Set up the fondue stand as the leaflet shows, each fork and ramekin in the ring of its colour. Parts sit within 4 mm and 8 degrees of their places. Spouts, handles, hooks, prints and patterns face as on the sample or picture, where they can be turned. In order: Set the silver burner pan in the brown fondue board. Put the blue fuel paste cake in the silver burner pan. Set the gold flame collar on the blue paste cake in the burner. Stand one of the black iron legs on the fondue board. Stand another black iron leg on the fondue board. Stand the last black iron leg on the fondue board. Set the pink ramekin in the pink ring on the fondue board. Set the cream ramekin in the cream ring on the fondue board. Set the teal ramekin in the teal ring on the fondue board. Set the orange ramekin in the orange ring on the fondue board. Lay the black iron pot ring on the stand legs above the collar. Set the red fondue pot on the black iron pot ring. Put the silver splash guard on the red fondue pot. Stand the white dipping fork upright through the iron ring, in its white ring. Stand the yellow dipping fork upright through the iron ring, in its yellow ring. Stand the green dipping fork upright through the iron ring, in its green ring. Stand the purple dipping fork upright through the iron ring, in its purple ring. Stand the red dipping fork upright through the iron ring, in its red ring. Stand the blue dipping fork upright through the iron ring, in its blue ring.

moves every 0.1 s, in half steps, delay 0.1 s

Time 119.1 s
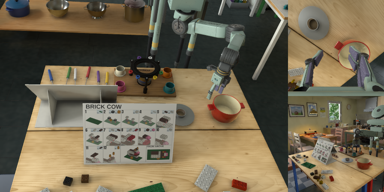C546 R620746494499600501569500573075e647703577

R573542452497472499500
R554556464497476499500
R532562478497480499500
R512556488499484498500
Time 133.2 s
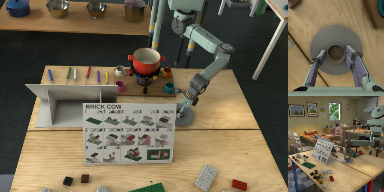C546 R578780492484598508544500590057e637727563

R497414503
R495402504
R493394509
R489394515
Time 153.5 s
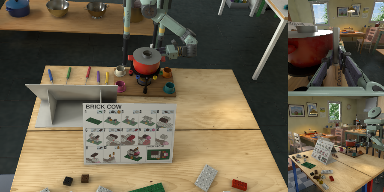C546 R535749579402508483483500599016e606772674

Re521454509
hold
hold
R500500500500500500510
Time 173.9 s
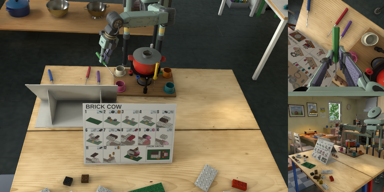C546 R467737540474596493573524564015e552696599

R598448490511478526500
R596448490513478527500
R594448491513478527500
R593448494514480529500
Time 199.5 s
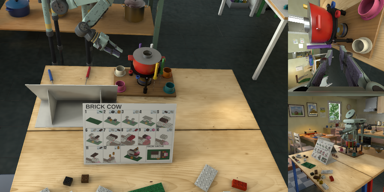C546 R481748573584555496445584497021e462693657

R449516487568554523500e498500490
R449518487564558523500e506516493
R450518489562560524500e504510494
R450516490558562524500e497496493
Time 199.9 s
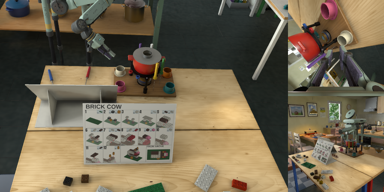C546 R471752570571570495444561555021e462694656

R448516489555566523500e498494494
R450516489552570521500e500500494
R450516489548572521500
R447518487546574522500
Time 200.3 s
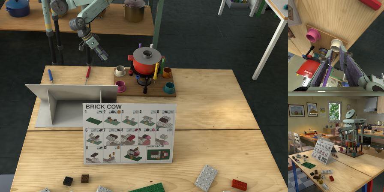C546 R460755568557582494474525593021e462693654

R450518489542574522500
R450516489537578521500
R450518490533578521500
R450520490530580520500
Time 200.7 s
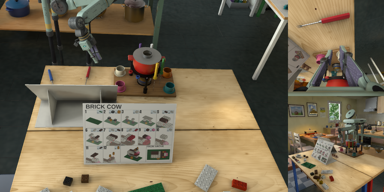C546 R448759566538592493533494594021e462696652

R454526489526582521500
R459534489524584520500
R466540492519584520500
R474546496515584520500
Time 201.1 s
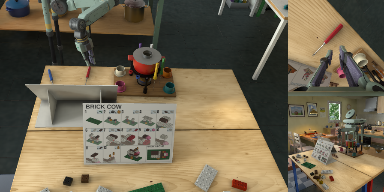C546 R439766564519598492580489558021e465704651

R483544496510578518500
R488542498504570516500
R493536499503556512500
R498532501502542510500
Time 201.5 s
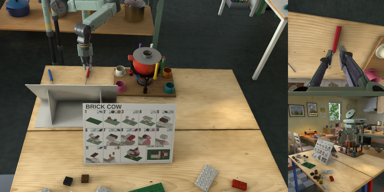C546 R437774563504600491599497512021e467714653

R500522500500526506500
R500510500499512503500
hold
hold
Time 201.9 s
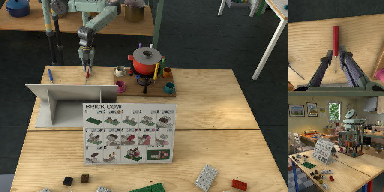C546 R436777563500600491600500500021e468717653

R500500500
R500502500
R502510504
R500520506
R500526504e502522499
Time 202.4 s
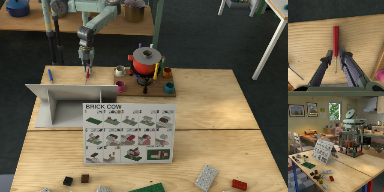C546 R437778564500600491600500500021e468717654

R500526500e502522499
R500526500
R500524500
R500514500
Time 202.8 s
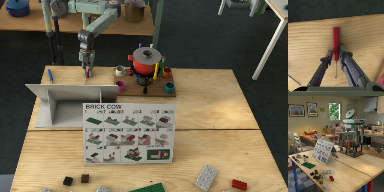C546 R437784564500600491600500500021e468721654

hold
hold
R500500500500500500479
hold
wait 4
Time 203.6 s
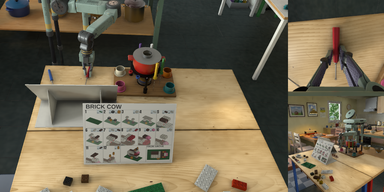C546 R437785564500600491600500500019e468722654

hold
hold
hold
hold
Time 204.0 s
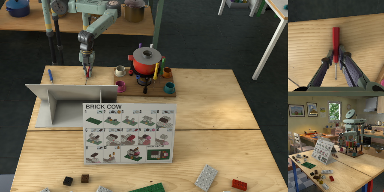C546 R437785564500600491600500500016e468722654

R500498500
R500490500502492499500
R502478499501482497500
R505470496501466493500
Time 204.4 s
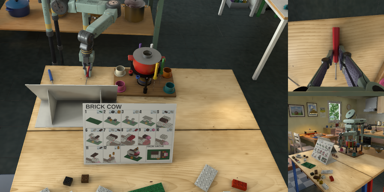C546 R437784564501600492600500504016e468721654

R508466492502452488500
R514464486499436483500
R518460482496426480500
R522458476492418480500
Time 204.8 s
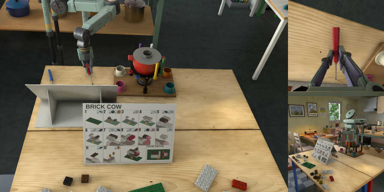C546 R439777562513599494591491540016e467714650

R523458473489416479500
R524458470484414476500
R524460470478416474500
R526460469476416473500
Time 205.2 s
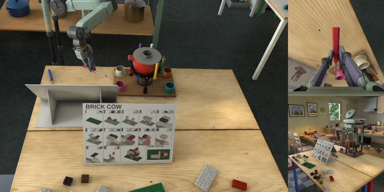C546 R444768556531595498550486586016e462704641

R529462471471418473500e475476456
R529460471467420473500
R530462472464422472500
R530458472459424469500
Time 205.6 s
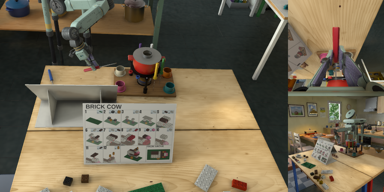C546 R449760550548588502493501600016e457699632

R530460474456426468500
R533458475454428467500
R532460478452432468500
R533458480447436466500
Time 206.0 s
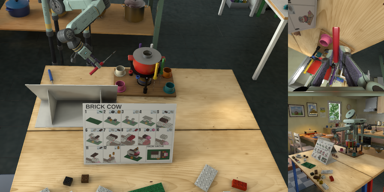C546 R456751545565576507449537577016e451695624

R534458482442438466500e484498476
R534458482440442465500e486504478
R536458483437444463500
R536458487435448464500
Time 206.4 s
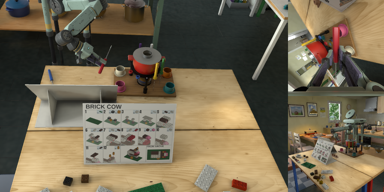C546 R464742540579560510440577521016e447694618

R538456488433450463500
R537458489431454464500
R537458491429458460500
R539458495427462461500
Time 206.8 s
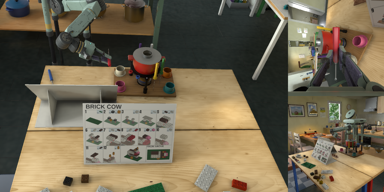C546 R471734538588546513460586469016e445694616

R540458496425466462500
R540458496423470461500
R539460499424474458500e498502496
R537462500427480461500e499498498
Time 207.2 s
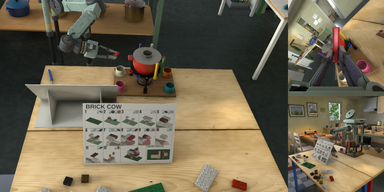C546 R479725537595527515494562422016e445696614

R535464501431484466500e501498502
R531470502440490471500
R529472503452492474500
R542466506468496481500e498480510
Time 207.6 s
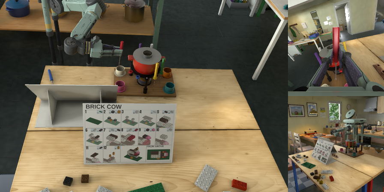C546 R487717538598510516515516402015e446696615

R555464507481498491500e495468515
R560484509
R552516506497500499500
R532540504
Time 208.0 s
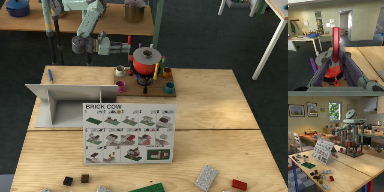C546 R497714539598507517516507402015e445693617

R512542502
R500528500
hold
R500500500
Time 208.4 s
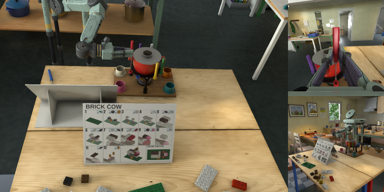C546 R500720539598506517516507402015e447697617

hold
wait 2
R499502498
R499504498
R500508500
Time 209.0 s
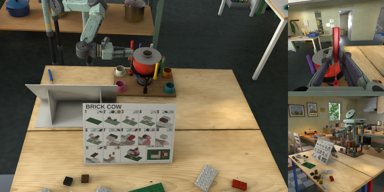C546 R500720539598507517517507402015e447697617

R501510502
R501514502
R500518500
R500524500
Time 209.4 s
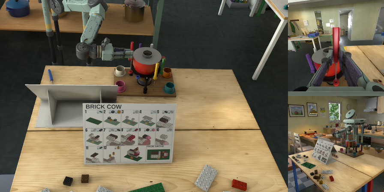C546 R500722540598506517516507402015e448698617

R501530502
R501536502e500508496
R502542504e495502493
R499548503498500501500e497508493
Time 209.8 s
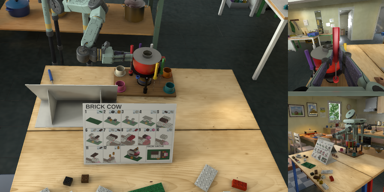C546 R500728540598506517517507402015e448700616

R500552504
R499550503
R502548504
R500540504498500501500
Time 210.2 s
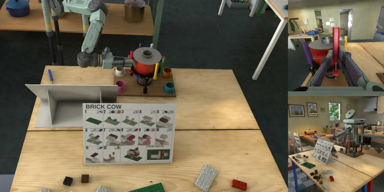C546 R500740541598507517516506402015e449705614

R500538504494500500500e501512497
R500530504492500501500e498502496
R500524504492500501500e496496495
R501518502
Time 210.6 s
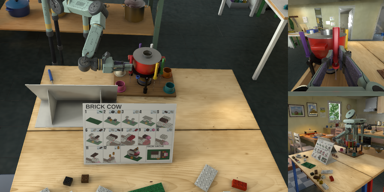C546 R500746541598507517516503401015e449706614

R500514500496500502500
hold
hold
hold
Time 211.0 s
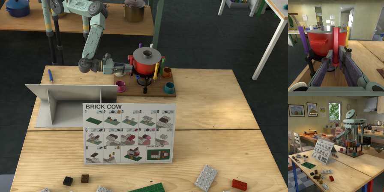C546 R500749542598509517517500401015e449707613

hold
hold
R497500499
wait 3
R498500501500500500510
R498500501500500500505
R500500500
